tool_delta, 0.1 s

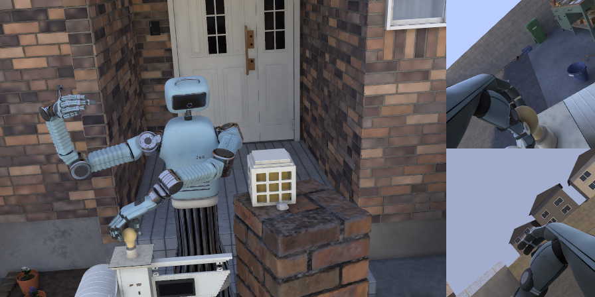R -513 385 1638, 100 3 7, 7 -32 -95, 108, tips 16 23 126, 25 155 127, 7 155 127, -11 156 122, -28 156 103. L -375 822 1431, 0 100 0, 98 0 21, 51, tips 16 -57 128, 25 -125 127, 6 -124 127, -11 -119 122, -27 -121 106. Camera 2122, -2 34 94, 100 6 0

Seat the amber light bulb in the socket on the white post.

R500500501500500500500 L500501501500500479511t500508500i499495500m500496500r500490500l500489500
